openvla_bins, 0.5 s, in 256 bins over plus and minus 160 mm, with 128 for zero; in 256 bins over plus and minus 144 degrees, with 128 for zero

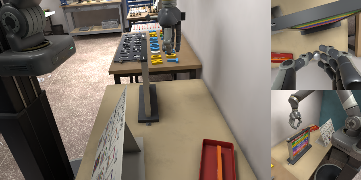R 155 -187 938, 10 87 48, 31 -49 82, 24, tips 0 -22 175, 30 18 176, 0 25 179, -30 18 177. Base. Camera 623, -9 -87 -48

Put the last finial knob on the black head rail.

101 101 95 125 94 109 16 128 128 128 128 128 128 128 128 128 128 128 128 128 128 128
